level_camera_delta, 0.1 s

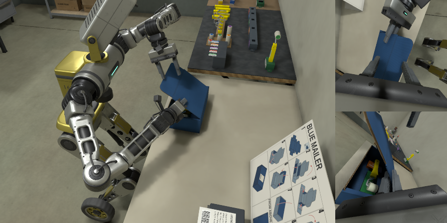R 59 741 894, 47 18 87, 56 -82 -13, 7. L 7 643 965, 32 91 -25, -92 36 15, 61. Base. Camera 1658, -1 66 75, 100 1 0

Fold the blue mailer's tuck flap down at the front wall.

R498499503501500501493 L493521491500500498499 B500500500
